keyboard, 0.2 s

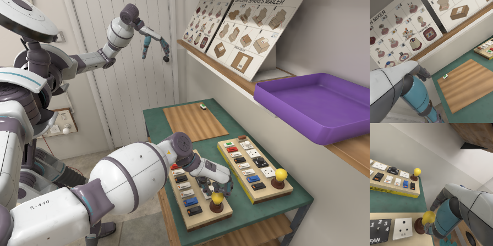R 105 603 450, 12 99 -3, 97 -12 -22, 23, tips 22 28 153, 23 88 155, 8 56 87. L -184 316 1228, 0 100 0, -96 0 -29, 119, tips 22 14 152, 30 -130 154, 6 -130 154. Base. Camera 727, -1 55 83, 100 2 0

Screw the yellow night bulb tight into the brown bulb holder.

R> z4 thumb -9 2 0 index 8 -1 0
